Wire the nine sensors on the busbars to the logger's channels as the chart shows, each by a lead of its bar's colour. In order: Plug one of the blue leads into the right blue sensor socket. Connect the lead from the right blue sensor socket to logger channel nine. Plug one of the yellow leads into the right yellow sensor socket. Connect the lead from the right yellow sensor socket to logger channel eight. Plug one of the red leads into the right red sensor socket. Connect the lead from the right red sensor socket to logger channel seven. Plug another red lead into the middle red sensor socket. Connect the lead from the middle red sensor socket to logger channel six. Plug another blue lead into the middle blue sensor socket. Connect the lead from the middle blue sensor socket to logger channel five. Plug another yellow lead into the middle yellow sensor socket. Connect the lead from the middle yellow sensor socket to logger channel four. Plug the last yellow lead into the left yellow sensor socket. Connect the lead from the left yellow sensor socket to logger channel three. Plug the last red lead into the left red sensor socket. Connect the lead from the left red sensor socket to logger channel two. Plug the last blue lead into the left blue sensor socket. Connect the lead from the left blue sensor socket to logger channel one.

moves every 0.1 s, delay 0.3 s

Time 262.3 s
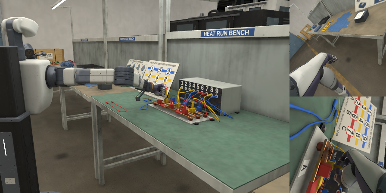C513 R541590622588547490514495599000t517537606i518557608m506545563r490543556l478542551e477541527 L303562676500600500504500400096t515512623i521394624m504394625r487393622l472396602e235546617

R498498501i500503500
R485492507501500502500t500499500
R471486514502501506500i500501500m500499503r500498502l500498502
R465487525505503515500t501500501m500500506r500499503l500499503
R465494535507504524500t501499501m500500506r500498507l500499504
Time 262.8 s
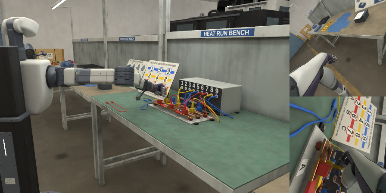C513 R539588623587548490514495599006t516533605i518562608m506545563r490543556l478542551e477541527 L303562676500600500504500400096t515512623i521394624m504394625r487393622l472396602e235545617

R470500539509505529500m500500506l501498504
R474503538509505530500i500500499m500499505r500499503l501498504
R478503535509505529500m500500502r500500502l501499504
R478503534510505529500m500500502r500500502
R479504532510505529500m500500502
